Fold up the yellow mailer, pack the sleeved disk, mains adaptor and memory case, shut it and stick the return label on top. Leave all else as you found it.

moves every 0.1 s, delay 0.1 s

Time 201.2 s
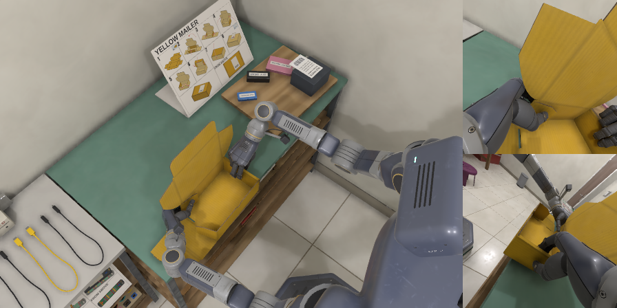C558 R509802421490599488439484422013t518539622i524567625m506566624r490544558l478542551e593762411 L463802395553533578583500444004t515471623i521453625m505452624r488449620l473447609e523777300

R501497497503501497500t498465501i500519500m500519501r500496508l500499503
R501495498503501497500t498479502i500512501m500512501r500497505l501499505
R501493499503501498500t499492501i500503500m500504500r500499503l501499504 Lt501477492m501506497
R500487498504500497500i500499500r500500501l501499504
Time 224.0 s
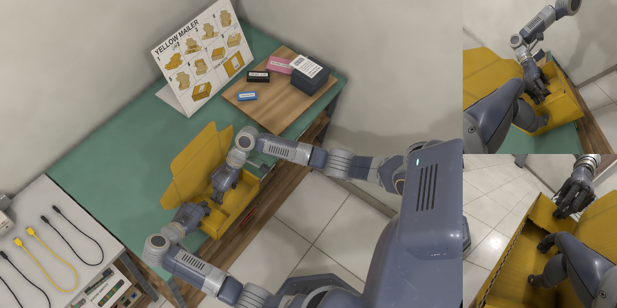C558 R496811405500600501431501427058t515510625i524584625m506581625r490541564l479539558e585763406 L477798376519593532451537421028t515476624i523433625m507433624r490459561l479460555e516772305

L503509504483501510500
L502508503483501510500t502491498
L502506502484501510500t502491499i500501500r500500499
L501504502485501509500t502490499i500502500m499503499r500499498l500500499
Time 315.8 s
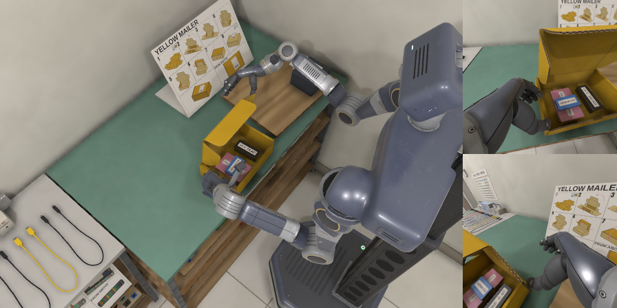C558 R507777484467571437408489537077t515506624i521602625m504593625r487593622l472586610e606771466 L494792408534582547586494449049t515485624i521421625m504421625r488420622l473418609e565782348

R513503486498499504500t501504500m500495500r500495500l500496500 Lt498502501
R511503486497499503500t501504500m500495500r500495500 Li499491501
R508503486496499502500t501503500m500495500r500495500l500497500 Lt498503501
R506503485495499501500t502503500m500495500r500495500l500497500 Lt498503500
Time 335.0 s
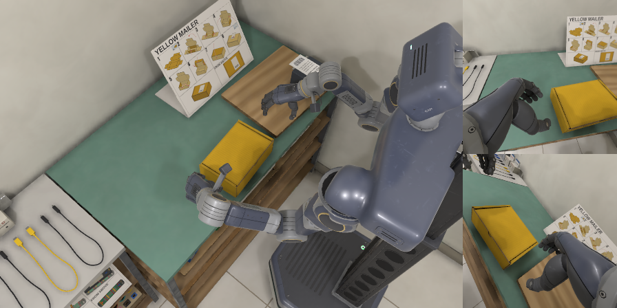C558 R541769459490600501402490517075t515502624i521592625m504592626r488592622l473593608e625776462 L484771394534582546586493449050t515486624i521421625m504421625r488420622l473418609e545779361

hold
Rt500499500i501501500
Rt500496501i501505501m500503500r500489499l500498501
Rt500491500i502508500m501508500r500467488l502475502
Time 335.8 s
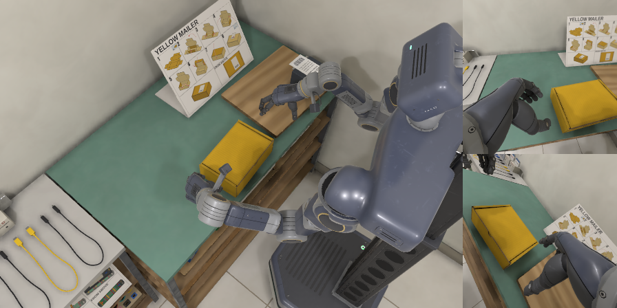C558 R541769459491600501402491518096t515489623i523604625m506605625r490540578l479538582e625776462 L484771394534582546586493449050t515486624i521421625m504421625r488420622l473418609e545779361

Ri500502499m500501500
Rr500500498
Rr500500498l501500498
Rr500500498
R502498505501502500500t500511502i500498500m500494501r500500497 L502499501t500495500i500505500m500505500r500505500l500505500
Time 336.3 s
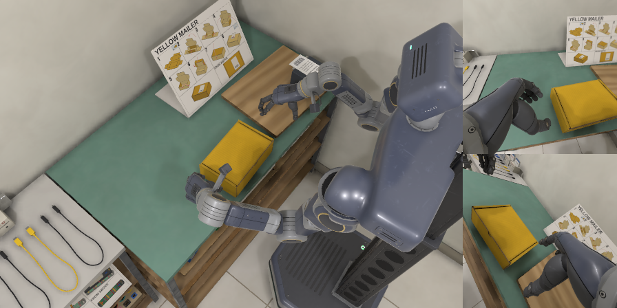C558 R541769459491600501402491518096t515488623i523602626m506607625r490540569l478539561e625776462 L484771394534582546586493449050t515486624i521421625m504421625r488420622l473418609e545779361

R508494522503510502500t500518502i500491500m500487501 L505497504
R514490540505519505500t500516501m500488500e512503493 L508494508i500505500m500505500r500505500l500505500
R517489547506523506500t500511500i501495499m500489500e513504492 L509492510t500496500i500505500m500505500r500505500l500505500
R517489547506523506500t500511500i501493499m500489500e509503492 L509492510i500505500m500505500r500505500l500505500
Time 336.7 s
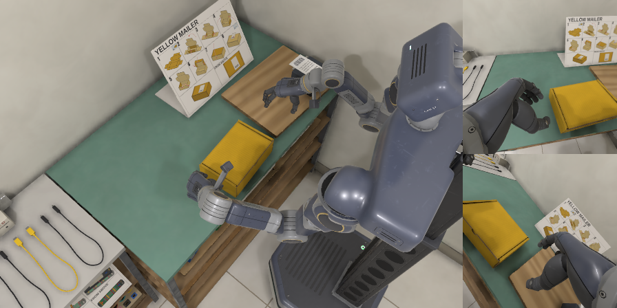C558 R544767469488599507406486532076t515504625i523593627m506595626r490540566l479539560e627776461 L486770396534582546586493449040t515481624i521426625m504426625r488424622l472423609e546779361

R516489547507523506500t500514500i500491500m500488500e506503494 L509493510t500496500i500505500m500505500r500505500l500505500
R516489547507523506500t500513500i500490500m500488500e505501497 L509494509t500496500i500505500m500505500r500505500l500505500
R516489547507523506500t500510500i500489500m500488500 L509494509t500496500i500505500m500505500r500505500l500505500
R516488547507523506500t500502500i500489500m500488500 L509493509t500496500i500505500m500505500r500505500l500505500
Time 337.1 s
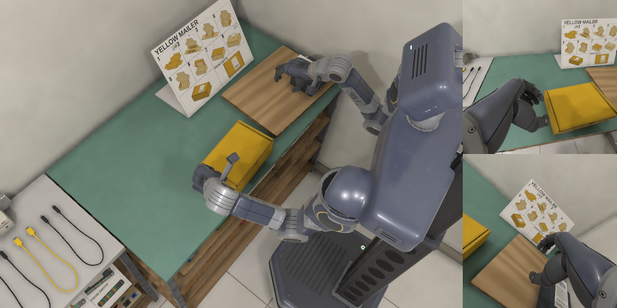C558 R550762490484596521424474560049t515518625i524583626m506581626r490540566l479539560e631777458 L489767400534582546586493449030t515477624i521432625m504432625r488431622l472429609e547779362

R515488546507523506500t500502500i500489500m500494500 L509492510t500496500i500505500m500505500r500505500l500505500
R515489546506523506500t500502500m500496500 L509492510t500496500i500505500m500505500r500505500l500505500
R515489547507523506500t500504499i500497499m500497499e498495513 L509493509t500495500i500505500m500505500r500505500l500505500
R515489547507523506500t501512497i499495498m500493498r500501498l500500498e498493515 L508494509t500495500i500505500m500505500r500505500l500505500
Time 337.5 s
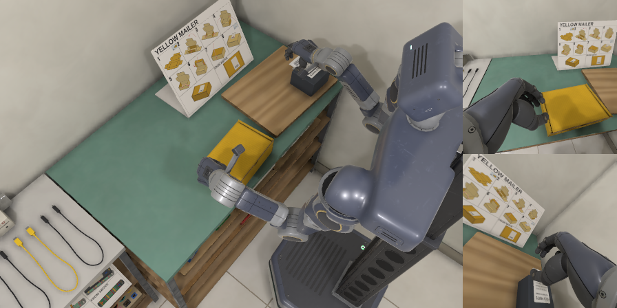C558 R557757512485592536452462579033t515523625i524570626m506571626r490540566l479539560e630776460 L493764405534582546586493449019t515472624i521438626m504438625r488437622l472436609e548779363

R515488546507523506500t500501500i500500499m500500499r500501500l500501500e495492517 L509493510t500495500i500506500m500505500r500505500l500505500
R513489541506520506500t500497501i500501501m500502501l500500501e494492516 L508493508t500495500i500506500m500505500r500505500l500505500
R507493524504512504500m500503501r500500501l500500501 L505496504t500495500i500506500m500505500r500505500l500505500
R503497507502504501500 Lt500495500m500505500r500505500l501505500
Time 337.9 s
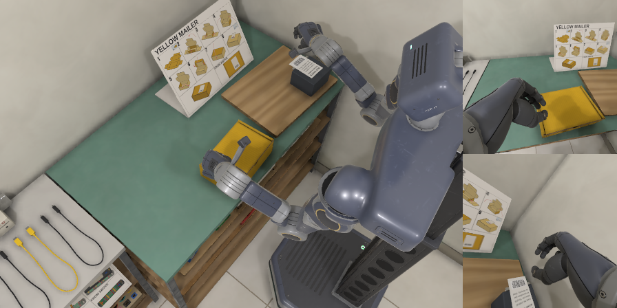C558 R564753533491587548484451586027t515527624i523569625m506568625r490541566l479539559e628773467 L496761409534582546586493449006t515466624i521445626m504445625r488444622l472442609e548779364

Lt499495500r500504500
Lt499495500
Lt500495500
R500500499 Lt501488496i499507497m500503498
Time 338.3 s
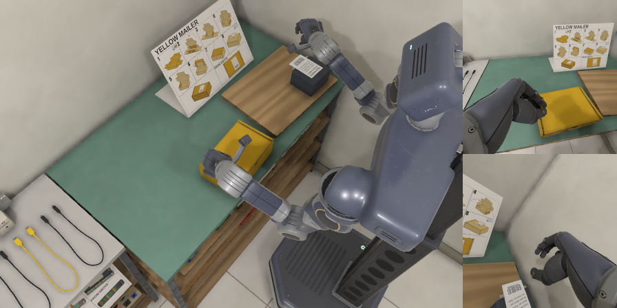C558 R564752535492586550487450586030t515524625i524569626m506569625r490540566l479539560e628773468 L497761409534582546586493449000t515461625i521449626m504450625r488449622l473447609e548779364

L500500499t503477489i498514494m500506496
L500500498t503476488i498515493m500507496
R501499498 Lt503482492i500512495m500505498
Lt503492497i503507498m500502500
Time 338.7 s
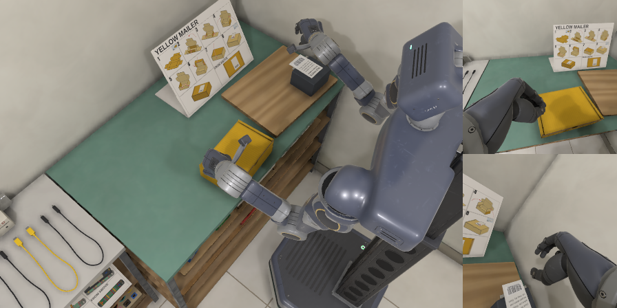C558 R564752535492586550487450586030t515524625i524569626m506569625r490540566l479539560e628773468 L497761409534582546586493449000t513456623i518448626m504451624r488449622l473447609e548779364

Lt502501500i504503500m501499501
Lt501501499i500502499
B500505500
B502517500
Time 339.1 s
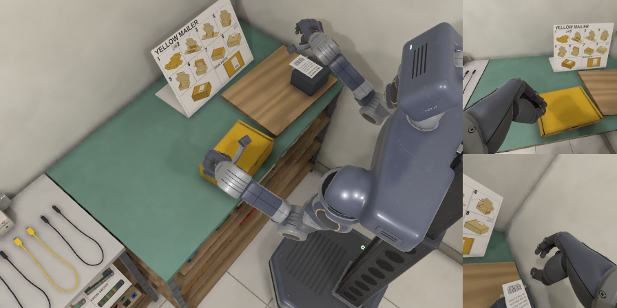C558 R564752535492587550487450586030t515524625i524569626m506569625r490540566l479539560e628773468 L497761409534582546586493449000t514459624i522450626m504450625r488449622l473447609e548779364

Li500499500 B503532500
B504544500
B504552501
Lm500501499 B505553501
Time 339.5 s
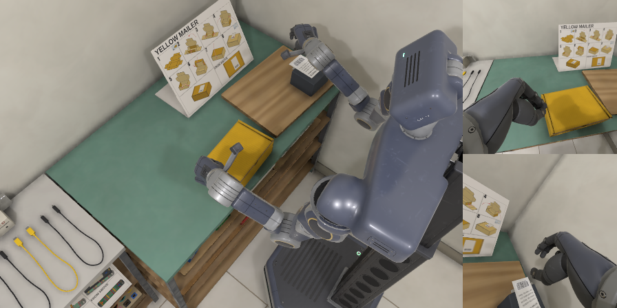C558 R557752526492587549487450586030t515524625i524569626m506569625r490540566l479539560e620773459 L489761400534582546586493449000t514461623i521452625m504450625r488449622l473447609e540779355

B504547501
Lt501497499 B503535500
B502520500
hold
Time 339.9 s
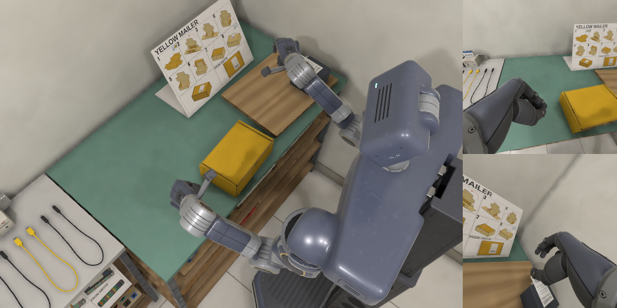C558 R541751509493586550487449585030t515524625i524569626m506569625r490540566l479539560e606773443 L474762383534582547586493450000t514461623i521452625m504451624r488449622l473447609e526779339

hold
hold
hold
hold
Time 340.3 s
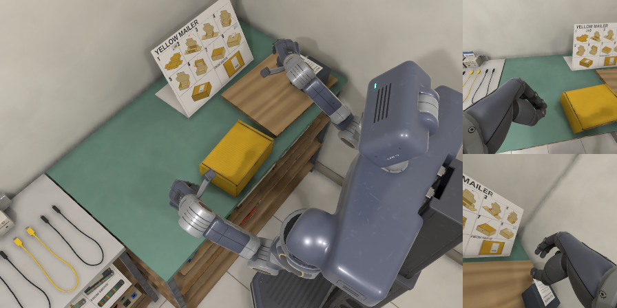C558 R542752510492587549487450586030t515524625i524569626m506569625r490540566l479539560e605773442 L474761384533582546586493449000t514461623i521452625m504451624r488449622l473447609e525779338

Li501498500
hold
hold
hold
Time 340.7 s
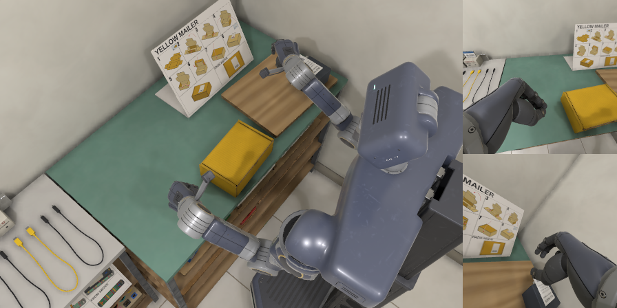C558 R541752509492586550487450585030t515524625i524569626m506569625r490540566l479539560e605773442 L474761383534582547586493450000t514461623i522452625m504451624r488449622l473447609e525779338

R501504499e500504501 L501504499e500504500
R500511499e500512500 L500512499e500512500
R500519499e500519499 L500519499e501519499
R501524499e500522497 L500524499e503522498
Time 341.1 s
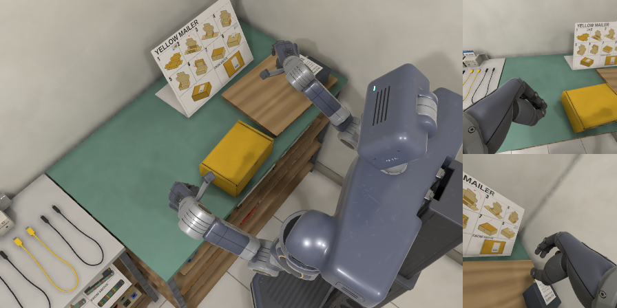C558 R541755509492587550487450585030t515524625i524569626m506569625r490540566l479539560e605775442 L474764383534582547586493450000t514461623i522452625m504451624r488449622l473447609e525781338

R501524499e501522497 L501524499e503522498
R501521499e500521499 L501521499e501521499
R501519499e499520500 L501520499e500520500
R500515499e499518504 L500516499e497519503
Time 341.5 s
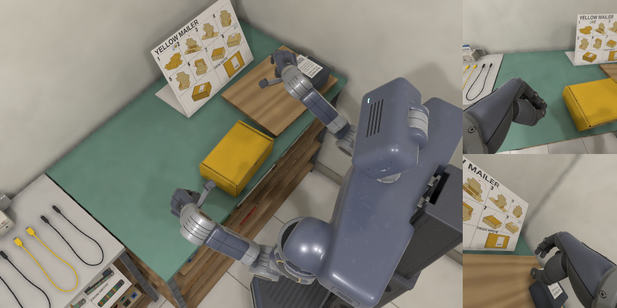C558 R541765509492587550487450586030t515524625i524569626m506569625r490540566l479539560e606785441 L474774383534582547586493450000t514461623i522452625m504451624r488449622l473447609e527791337

R500508499e498512507 L500508499e494513505
hold
hold
L501500499
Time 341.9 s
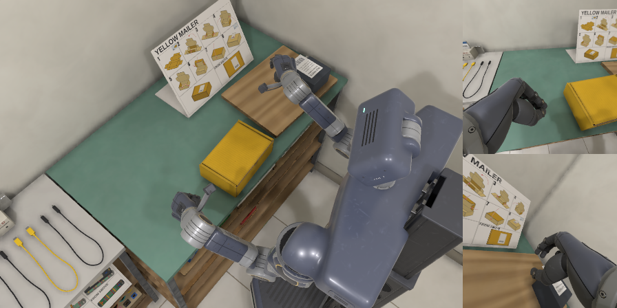C558 R541769509492586550487450585030t515524625i524569626m506569625r490540566l479539560e605790442 L474779383534582547586493450000t514461623i522452625m504451624r488449622l473447609e525796338

R501500499
hold
R504504505505507499500
R508509513511518497500
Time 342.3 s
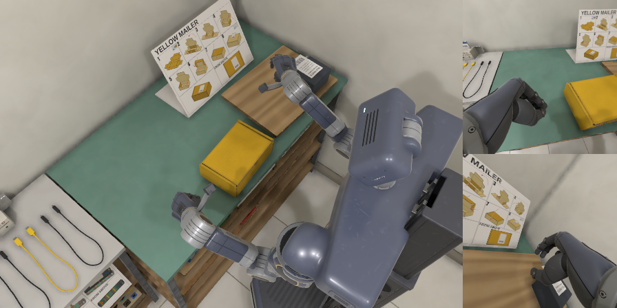C558 R541769509492586550487450585030t515524625i524569626m506569625r490540566l479539560e605790442 L474779383534582547586493450000t514461623i522452625m504451624r488449622l473447609e525796338

R510512517515523495500
R510513518516524495500
R510513519516524495500
R510512520517524495500e485490516
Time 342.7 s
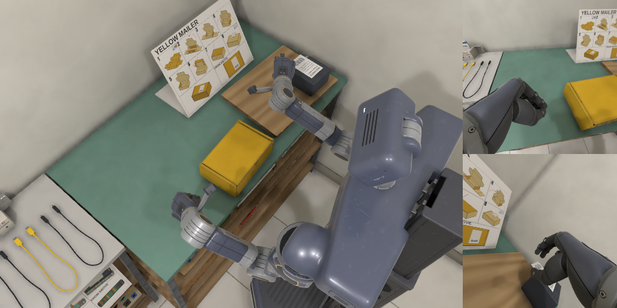C558 R546774516515575564508434575030t515524625i524569626m506569625r490540566l479539560e602791441 L474779383534582546586493450000t514461623i522452625m504451624r488449622l473447609e525796338

R511512520517524495500
R511512520516524495500
R509515517513521496500
R508518514511517497500
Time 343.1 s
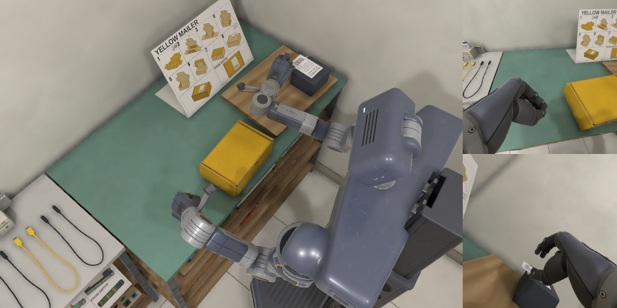C558 R552779526545555570526417549030t515524625i524569626m506569625r490540566l479539560e594786448 L474779383534582546586493450000t514461623i522452625m504451624r488449622l473447609e525796338

R506522510507511498500
R504526505503506499500
R503519502501502500500
R502508500
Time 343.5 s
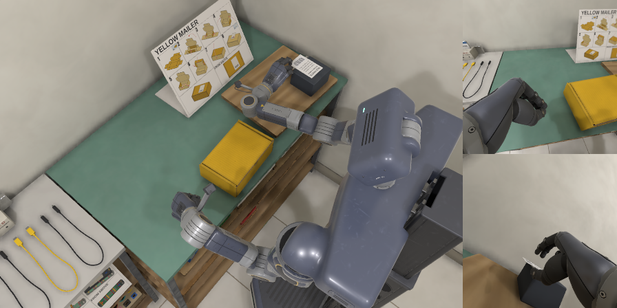C558 R554788530560545566530411534030t515524625i524569626m506569625r490540566l479539560e585782450 L474779383534582546586493450000t514461623i522452625m504451624r488449622l473447609e525796338

hold
hold
hold
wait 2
R500498499
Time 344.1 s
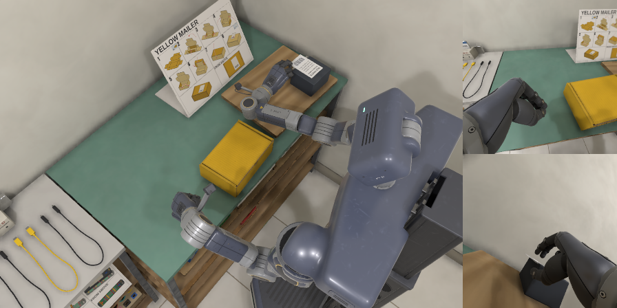C558 R555791531560546566530411534030t515524625i524569626m506569625r490540566l479539560e585782450 L474779383534582546586493450000t514461623i522452625m504451624r488449622l473447609e525796338

hold
hold
hold
R506501506
R511502513
